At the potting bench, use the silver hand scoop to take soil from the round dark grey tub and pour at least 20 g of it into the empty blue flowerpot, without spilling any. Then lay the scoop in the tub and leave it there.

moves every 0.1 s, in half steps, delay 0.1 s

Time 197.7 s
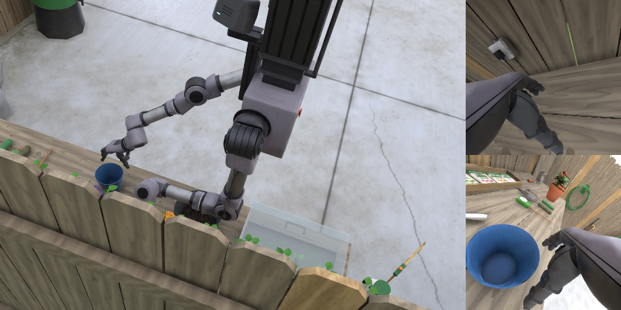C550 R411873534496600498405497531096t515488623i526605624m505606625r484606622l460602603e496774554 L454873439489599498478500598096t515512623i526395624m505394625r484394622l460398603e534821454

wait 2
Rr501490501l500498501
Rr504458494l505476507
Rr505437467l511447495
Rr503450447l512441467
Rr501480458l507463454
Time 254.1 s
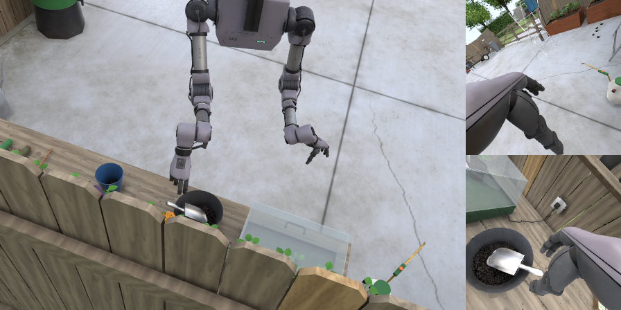C550 R490839488495600504498504400059t515510625i524584626m505585626r489540566l473538559e501807588 L647873564506599491415500447096t515512623i526395624m505394625r484394622l460398603e607821635

hold
hold
hold
hold
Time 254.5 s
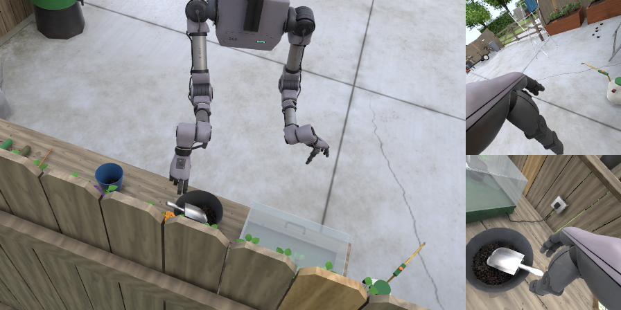C550 R490839488495600504498504400059t515510625i524584626m505585626r489540566l473538559e501807588 L647873564506599491415500447096t515512623i526395624m505394625r484394622l460398603e607821635

hold
hold
hold
hold
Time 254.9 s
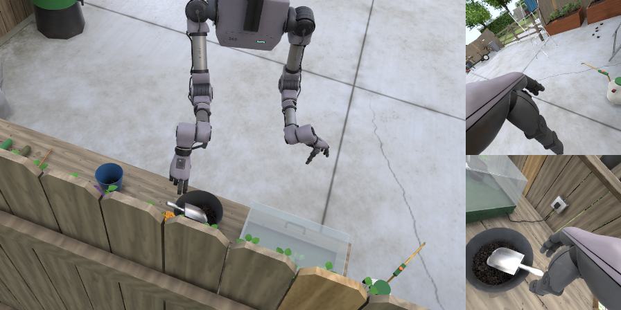C550 R490839488495600504498504400059t515510625i524584626m505585626r489540566l473538559e501807588 L647873564506599491415500447096t515512623i526395624m505394625r484394622l460398603e607821635

hold
hold
hold
hold
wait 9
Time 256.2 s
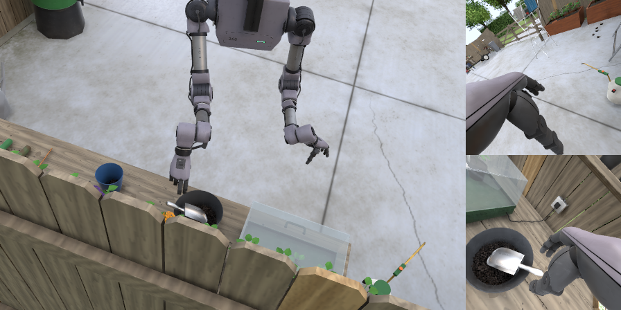C550 R490839488495600504498504400059t515510625i524584626m505585626r489540566l473538559e501807588 L647873564506599491415500447096t515512623i526395624m505394625r484394622l460398603e607821635

done
